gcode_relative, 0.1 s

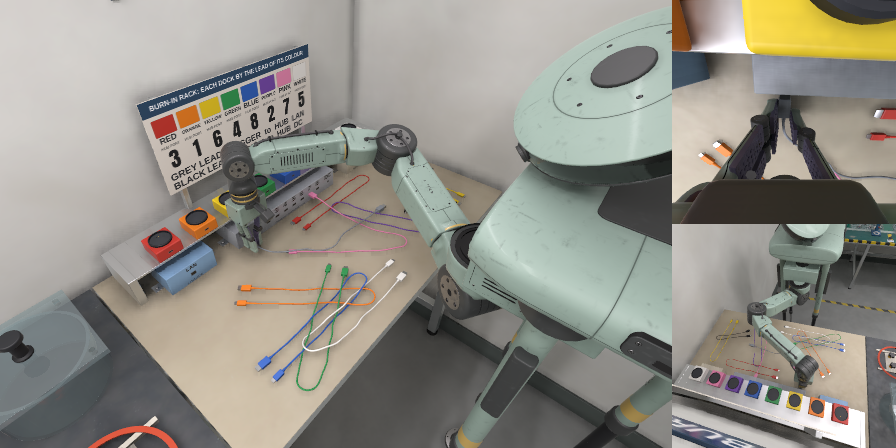R 749 139 887, 0 0 -100, 5 -100 0, 14. Base. Camera 123 525 1582, 49 -56 -67, -76 -66 -1

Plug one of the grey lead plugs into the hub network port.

G91 G1 X0.0 Y0.0 Z0.0 A0.0 B0.0 C0.0 S7.7
